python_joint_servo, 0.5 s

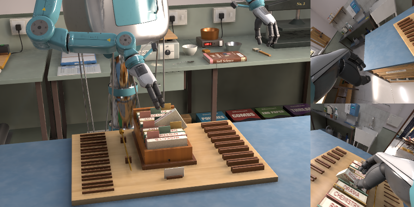R joints 21 35 -54 103 -1 -63 97, 450 -166 180, 18 32 -93, 88 -47 1, 30, tips 15 25 125, 21 69 125, 4 69 125. L joints 23 77 -44 111 44 -45 45, 423 401 281, 0 0 -100, -100 0 0, 29, tips 15 -25 124, 21 -69 125, 4 -69 125. Torso joints 581. Base. Camera 1504 -1012 690, -73 58 -36, 63 78 -3
right.servo_j([0.363, 0.616, -0.949, 1.796, -0.010, -1.104, 1.686])
right.gripper.move(0.030)
right.move_thumb(0.015, 0.025, 0.125)
right.move_index(0.021, 0.069, 0.125)
right.move_middle(0.004, 0.069, 0.125)
left.servo_j([0.395, 1.340, -0.775, 1.933, 0.768, -0.781, 0.782])
left.gripper.move(0.029)
left.move_thumb(0.015, -0.025, 0.124)
left.move_index(0.021, -0.069, 0.125)
left.move_middle(0.004, -0.069, 0.125)
torso.move(0.581)
base.move(0.000, 0.000, 0.000)

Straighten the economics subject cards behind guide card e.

right.servo_j([0.313, 0.536, -0.925, 1.604, -0.127, -0.832, 1.832])
right.move_thumb(0.015, 0.024, 0.125)
left.servo_j([0.395, 1.340, -0.774, 1.935, 0.767, -0.783, 0.784])
left.move_middle(0.004, -0.068, 0.125)
